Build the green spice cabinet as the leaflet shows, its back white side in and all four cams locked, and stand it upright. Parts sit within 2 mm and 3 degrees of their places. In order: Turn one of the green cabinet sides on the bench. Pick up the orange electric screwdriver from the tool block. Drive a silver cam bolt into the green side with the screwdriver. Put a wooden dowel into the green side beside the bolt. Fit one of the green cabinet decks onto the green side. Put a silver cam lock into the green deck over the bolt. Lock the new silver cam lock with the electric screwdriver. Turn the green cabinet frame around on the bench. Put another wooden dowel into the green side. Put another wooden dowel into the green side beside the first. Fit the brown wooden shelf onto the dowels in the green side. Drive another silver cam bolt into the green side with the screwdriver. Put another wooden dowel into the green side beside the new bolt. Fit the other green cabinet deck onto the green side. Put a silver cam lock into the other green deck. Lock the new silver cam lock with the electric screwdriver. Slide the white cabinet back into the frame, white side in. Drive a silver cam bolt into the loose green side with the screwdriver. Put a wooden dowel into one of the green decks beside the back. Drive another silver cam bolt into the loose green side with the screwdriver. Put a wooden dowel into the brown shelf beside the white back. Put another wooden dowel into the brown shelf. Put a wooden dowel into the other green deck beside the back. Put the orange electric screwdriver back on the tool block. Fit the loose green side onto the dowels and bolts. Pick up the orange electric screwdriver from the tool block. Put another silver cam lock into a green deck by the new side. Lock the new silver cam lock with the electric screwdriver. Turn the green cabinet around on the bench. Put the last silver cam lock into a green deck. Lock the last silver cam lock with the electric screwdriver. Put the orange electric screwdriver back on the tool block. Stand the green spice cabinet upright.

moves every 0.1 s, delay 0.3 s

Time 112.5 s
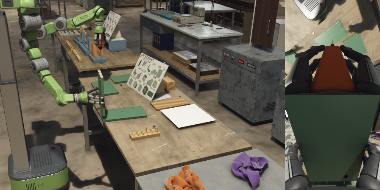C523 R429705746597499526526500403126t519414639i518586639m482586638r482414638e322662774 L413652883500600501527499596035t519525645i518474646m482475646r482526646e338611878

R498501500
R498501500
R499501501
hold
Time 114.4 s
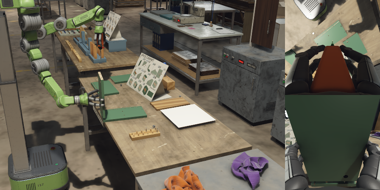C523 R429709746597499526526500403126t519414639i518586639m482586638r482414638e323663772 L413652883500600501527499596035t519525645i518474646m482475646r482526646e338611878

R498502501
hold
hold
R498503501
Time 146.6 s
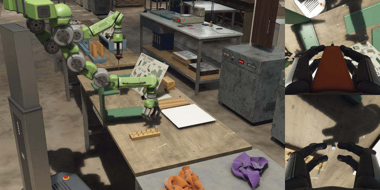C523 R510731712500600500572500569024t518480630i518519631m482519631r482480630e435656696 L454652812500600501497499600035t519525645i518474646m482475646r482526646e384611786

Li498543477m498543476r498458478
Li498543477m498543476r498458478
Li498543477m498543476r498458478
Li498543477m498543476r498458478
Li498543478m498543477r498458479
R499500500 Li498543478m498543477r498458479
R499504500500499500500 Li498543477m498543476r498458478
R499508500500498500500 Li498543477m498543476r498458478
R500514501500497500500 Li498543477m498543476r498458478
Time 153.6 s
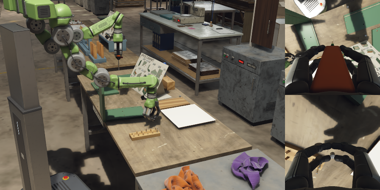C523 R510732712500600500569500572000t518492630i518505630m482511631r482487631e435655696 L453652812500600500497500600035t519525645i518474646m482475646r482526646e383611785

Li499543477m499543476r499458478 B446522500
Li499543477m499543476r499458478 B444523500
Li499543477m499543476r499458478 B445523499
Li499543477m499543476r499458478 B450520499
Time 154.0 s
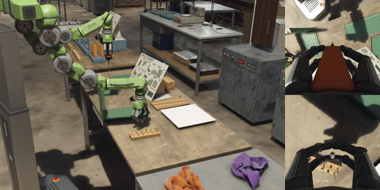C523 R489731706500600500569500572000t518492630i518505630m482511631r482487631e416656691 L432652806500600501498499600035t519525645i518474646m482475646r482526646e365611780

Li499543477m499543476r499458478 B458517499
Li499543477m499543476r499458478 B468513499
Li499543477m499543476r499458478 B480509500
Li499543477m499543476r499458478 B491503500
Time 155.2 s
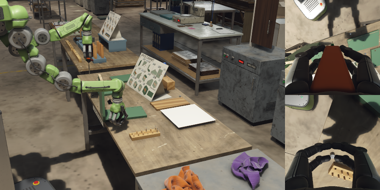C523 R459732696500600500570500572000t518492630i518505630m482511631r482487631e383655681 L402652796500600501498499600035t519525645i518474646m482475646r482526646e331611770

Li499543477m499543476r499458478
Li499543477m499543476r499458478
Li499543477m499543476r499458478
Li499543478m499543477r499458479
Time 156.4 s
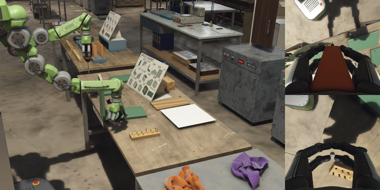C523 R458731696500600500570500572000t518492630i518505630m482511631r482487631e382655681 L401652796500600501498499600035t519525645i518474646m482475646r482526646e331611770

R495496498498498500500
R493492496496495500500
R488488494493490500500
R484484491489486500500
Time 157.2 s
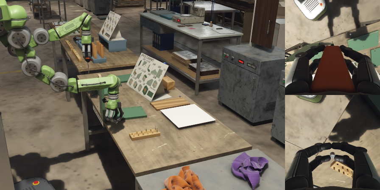C523 R452725692502599487556510582000t518492630i518505630m482511631r482487631e377657681 L401652796500600501498499600035t519525645i518474646m482475646r482526646e331611770

R480474487482478502500
R481474489482478502500
R483475490482478502500i500497499
R485475491482478502500
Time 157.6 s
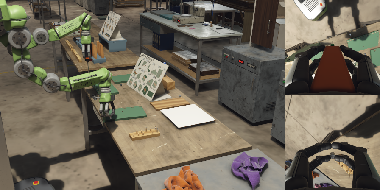C523 R443714686509593465528531591000t518492630i518505630m482511631r482487631e366659682 L401652796500600501498499600035t519525645i518474646m482475646r482526646e331611770

R487476493482478502500
R488477494482478502500
R490479496481477503500
R491480498480477503500
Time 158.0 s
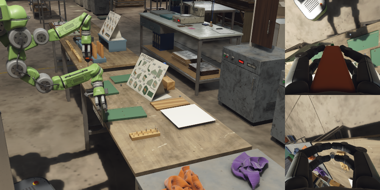C523 R437703681522582447497555584000t518492630i518504630m482511631r482487631e355658681 L401652796500600501498499600035t519525645i518474646m482475646r482526646e331611770

R493482501480477502500
R494485503480477502500
R495488506480477503500
R496491508480478503500
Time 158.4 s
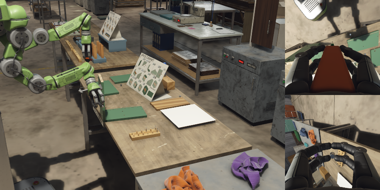C523 R434694680539567437469574559000t518492630i518504630m482511631r482487631e346658678 L401652796500600501498499600035t519525645i518474646m482475646r482526646e331611770

R497495510479478502500
R497498513479478502500
R497501516479478502500i500498498
R497505518479478501500
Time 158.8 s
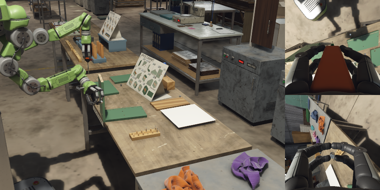C523 R433689683559549436451585521000t518492630i518504630m482511631r482487631e338659673 L401652796500600501498499600035t519525645i518474646m482475646r482526646e331611770

R497509520479478501500e492501491
R497511522479479501500e495501492
R496515522479480500500e496503494
R495517523480481499500
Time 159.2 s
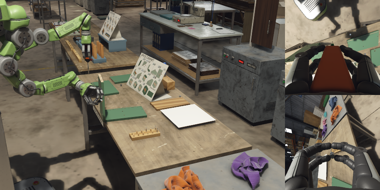C523 R433690691578532446449583476000t518492630i518505630m482511631r482487631e333660669 L401652796500600501498499600035t519525645i518474646m482475646r482526646e331611770

R495517522482482499500
R496517521484484500500
R495518520485485499500
R494518519486486499500
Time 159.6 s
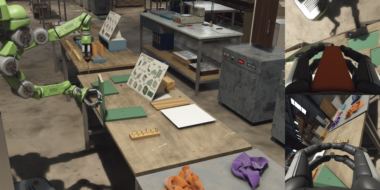C523 R432696702591518463462569438000t518492630i518505630m482511631r482487631e331661666 L401652796500600501498499600035t519525645i518474646m482475646r482526646e331611770

R494519518486487499500
R494519518486488498500
R492520518487488498500
R491521518487487498500
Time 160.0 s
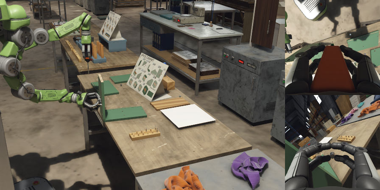C523 R431704711598510481478552417000t518492630i518505630m482511631r482487631e331663665 L401652796500600501498499600035t519525645i518474646m482475646r482526646e331611770

R491522518487487497500
R491524518487488497500
R490524519487488497500
R490524519486488497500
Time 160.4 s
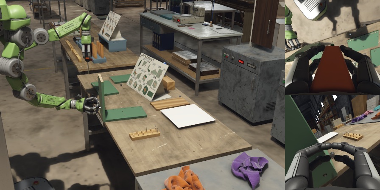C523 R428714720600505498496533406000t518492630i518505630m482511631r482487631e332666667 L401652796500600501498499600035t519525645i518474646m482475646r482526646e331611770

R491523518487488498500
R491521517488489498500
R493516513491491498500
R495510508494494499500
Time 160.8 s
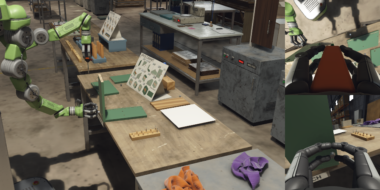C523 R424724729599501515515513402000t518492630i518505630m482511631r482487631e335669671 L401652796500600501498499600035t519525645i518474646m482475646r482526646e331611770

R497504503
hold
hold
hold
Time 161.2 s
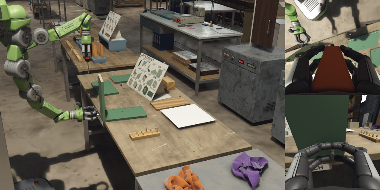C523 R422731734597501526526500403000t518492630i518505630m482511631r482487631e337670675 L401652797500600501498499600035t519525645i518474646m482475646r482526646e331611770

hold
hold
R500499499
hold
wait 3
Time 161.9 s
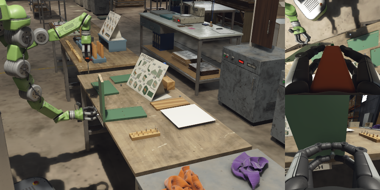C523 R422731734597502526526501403000t518492630i518505630m482511631r482487631e337670675 L401652796500600501498499600035t519525645i518474646m482475646r482526646e331611770

hold
R504499500
R509498501499501500500
R511498502
R510498502
R506498501
R501499500
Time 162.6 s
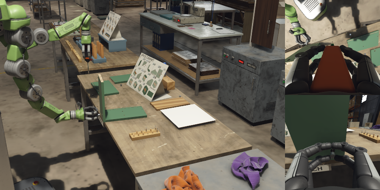C523 R424731734597502526526500403000t518492630i518505630m482511631r482487631e338670676 L401652796500600501498499600035t519525645i518474646m482475646r482526646e331611770

hold
hold
hold
hold
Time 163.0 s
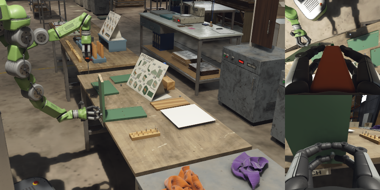C523 R427730735597502525525500403000t518492630i518505630m482511631r482487631e339670678 L401652796500600501498499600035t519525645i518474646m482475646r482526646e331611770

Ri500498499
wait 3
R498499500
R499500500
R500501500
R501501500
R502500500
R502499500
R502498501
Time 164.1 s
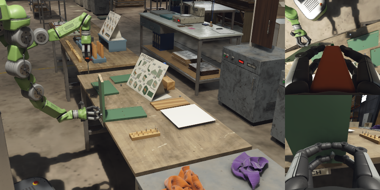C523 R427731735597502525525500403000t518492630i518505630m482511631r482487631e339670678 L401652796500600501498499600035t519525645i518474646m482475646r482526646e331611770

R503498501
R504499501
hold
R501499500
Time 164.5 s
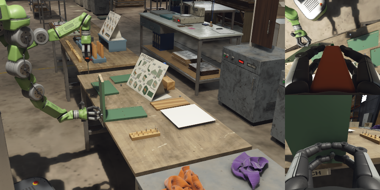C523 R428731735597502525525500403000t518492630i518505630m482512631r482487631e340670679 L401652796500600501498499600035t519525645i518474646m482475646r482526646e331611770

hold
hold
hold
hold
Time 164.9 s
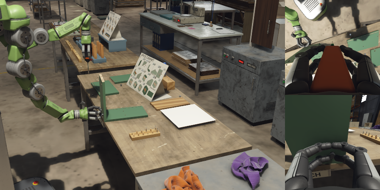C523 R429731736597502525525500403000t518492630i518505630m482512631r482487631e341670679 L401652796500600501498499600035t519525645i518474646m482475646r482526646e331611770

hold
hold
R496499499
R492499498
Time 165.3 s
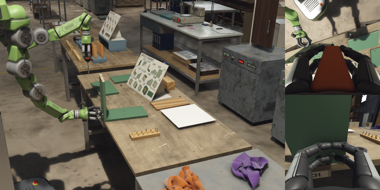C523 R429731735597502525525500403000t518492630i518505630m482512631r482487631e341670679 L401652796500600501498499600035t519525645i518474646m482475646r482526646e331611770

R488499497
R486499496500501500500
R487499496
R490499497
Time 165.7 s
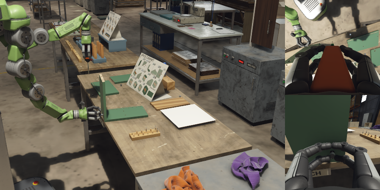C523 R427731735597502525525500403000t518492630i518505630m482512631r482487631e340670679 L401652796500600501498499600035t519525645i518474646m482475646r482526646e331611770

hold
hold
hold
hold
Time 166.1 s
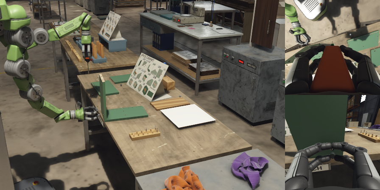C523 R423731734597502524524500403000t518492630i518505630m482512631r482487631e338670676 L401652796500600501498499600035t519525645i518474646m482475646r482526646e331611770

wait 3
Re497504496
hold
Ri500497499
hold
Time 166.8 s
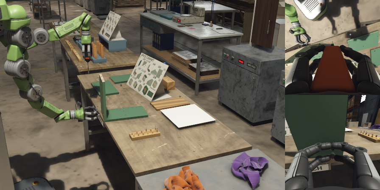C523 R423731734597502524524500403000t518492630i518505630m482512631r482487631e338670676 L401652796500600501498499600035t519525645i518474646m482475646r482526646e331611770

hold
hold
hold
hold
R498499497500501503500
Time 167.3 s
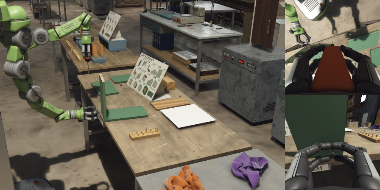C523 R423731734597502524524500403000t518492630i518504630m482512631r482487631e337671675 L401652796500600501498499600035t519525645i518474646m482475646r482526646e331611770

R496499494501502506500
R494499489502504510500
R494499485502505514500
R493499483502506517500i500498498
R494498483502506517500
